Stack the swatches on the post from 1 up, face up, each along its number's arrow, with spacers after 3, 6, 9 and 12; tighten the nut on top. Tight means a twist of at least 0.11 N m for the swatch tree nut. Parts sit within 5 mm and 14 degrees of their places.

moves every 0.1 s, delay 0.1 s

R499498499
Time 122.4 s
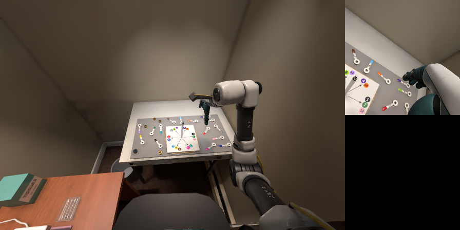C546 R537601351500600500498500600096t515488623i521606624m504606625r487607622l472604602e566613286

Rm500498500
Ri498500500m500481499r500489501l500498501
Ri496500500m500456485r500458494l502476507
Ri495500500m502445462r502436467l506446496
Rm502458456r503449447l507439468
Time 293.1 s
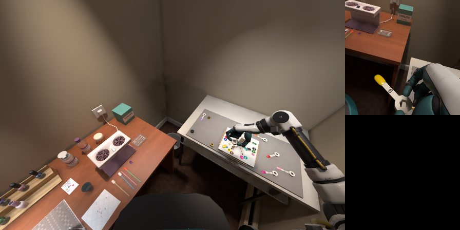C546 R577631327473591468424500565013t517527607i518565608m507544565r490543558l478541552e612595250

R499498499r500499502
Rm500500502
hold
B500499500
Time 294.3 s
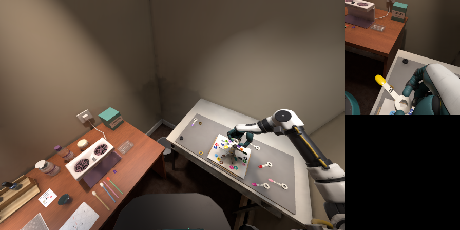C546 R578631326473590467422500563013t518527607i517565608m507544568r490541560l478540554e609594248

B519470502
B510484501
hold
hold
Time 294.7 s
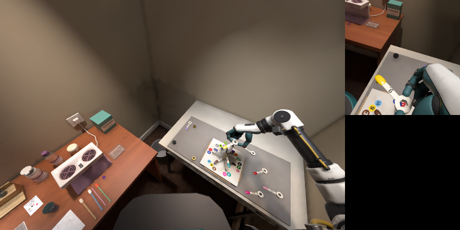C546 R576631326473590467422500563013t518527607i517565608m507544568r490541560l478540554e610594248

hold
hold
hold
hold
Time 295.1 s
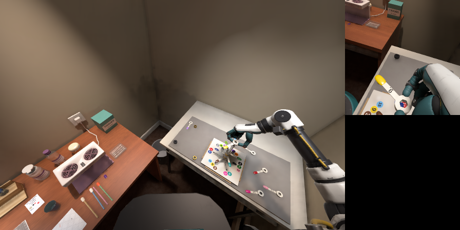C545 R578630327474591467422500563013t518527607i517565608m507544568r490541560l478540554e613595250

hold
R498498499
hold
hold
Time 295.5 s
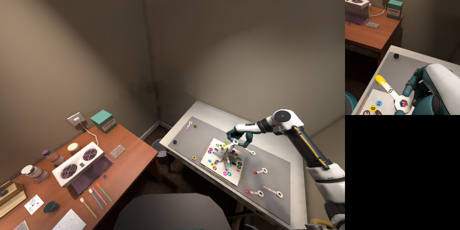C546 R578630327473591467422500563013t518527607i517565608m507544568r490541560l478540554e612594250

hold
R502503501499499501500
R503508502499498501500
R501513502499498501500
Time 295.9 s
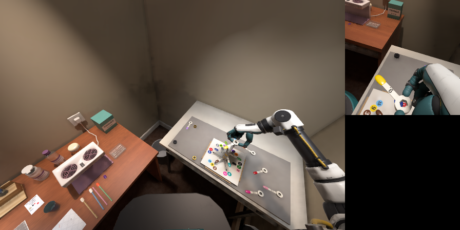C546 R578631327473590466422500562013t518527607i517565608m507544568r490541560l478540554e612595250

R499514500
R498512500
R499510499
R499510499
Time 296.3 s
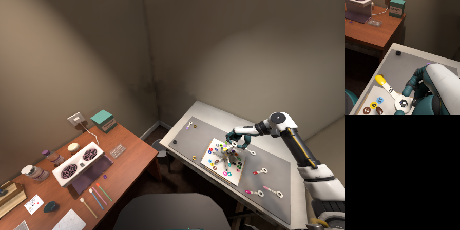C546 R579637327473590465421500561013t518527607i517565608m507544568r490541560l478540554e609599252

R500512499
R499519500
R499526500
R499531500
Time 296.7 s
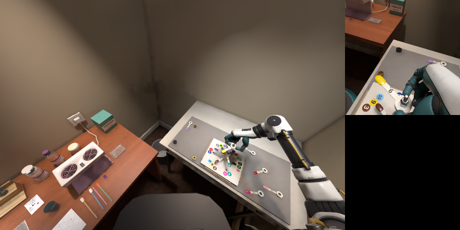C546 R579643327473590465421500561013t518527607i517565608m507544568r490541560l478540554e607602252

R499531499
R499525499
R498517499
R499509500t500501500i500499500
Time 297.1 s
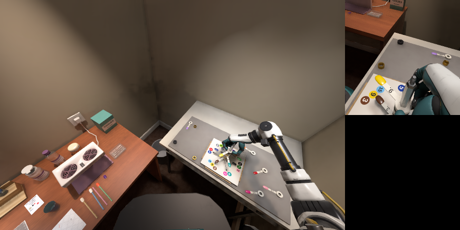C546 R579654327473590465421500561013t518527607i517565608m507544568r490541560l478540554e601608252

R499504500t500499500i500501500
Rt500496500i500503500
Rt499494501i499505500
Rt499494500i499506500m500500503r500500502l500500502
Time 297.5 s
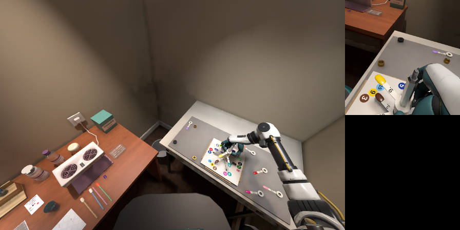C546 R579656327473590465421500561016t518524607i517568608m507544568r490541560l478540554e600610253

Rt499498499i499504499m500500505r500499504l501499503
Rr500499505l501498503
R500495500t500503499i501497499m500500503l501499503
R502488503t500505499i501494499m500500499r499500500l500501500
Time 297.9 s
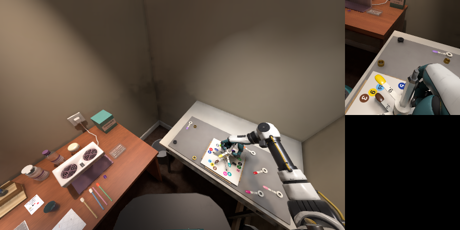C546 R579656327473590466421500561022t517521606i517572608m507544573r491540564l479539558e600610253

R506480509t500501500i500499500m500500501r500500501l500501502
R512474516501500499500t500503500i500498500m500500499r500500499l500501500
R512475526501503499500t500499500i500500501m500500502r500500501l500500501
R507482537500510499500t500501500i500497500m500500499r500500499l500500499
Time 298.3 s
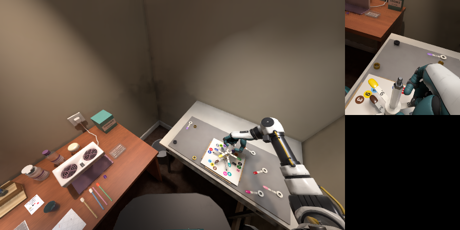C546 R582649332474590466421500561017t517524606i517569607m507544573r490540565l479540559e601608256

R497493545500516500500i500501500m500500502r500500501l500499501
R487502549500519500500
R479510549500520500500
R473515548501520500500
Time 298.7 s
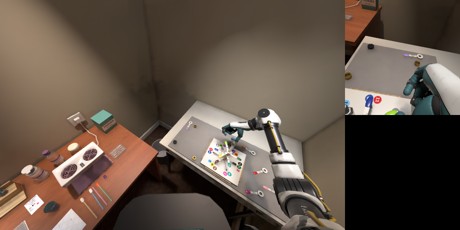C546 R580647348467590472434500576016t517525606i517569607m507544574r490540566l479539559e594608267

R470518545501520500500
R468519543502520500500
R466520541501520500500
R464520540502521500500
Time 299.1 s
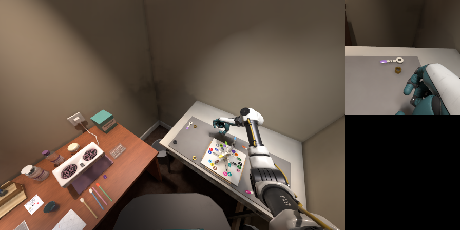C546 R569654366460590482456499590017t517525606i517569607m507544575r490540566l479539560e581613276

R462521538501521499500
R462521536501521499500
R462521534501521499500
R464522531500521499500
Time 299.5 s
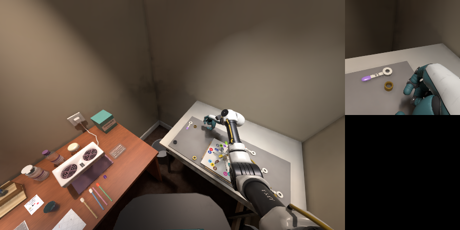C546 R556663381456590493481499598017t517525606i517569607m507544575r490540566l479539560e565615283

R468523526500520499500
R474523520500518499500
R481522514500515498500
R487518508500511498500
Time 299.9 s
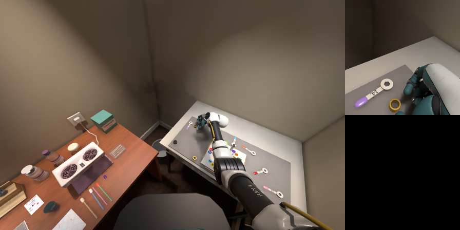C546 R545672391456590503506500600017t517525606i517569607m507544575r490540566l479539560e552615288

R492512504500507499500
hold
hold
hold
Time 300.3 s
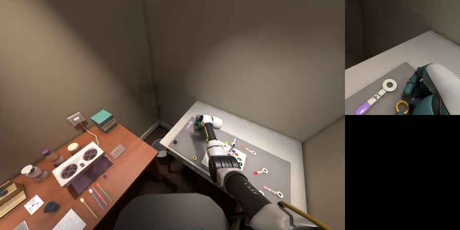C546 R542676393458590506514500599017t517525606i517569607m507544575r490540566l479539560e547614289

hold
R499503499500501499500
R499508499
R499511498
R500510498t501504500i500495500
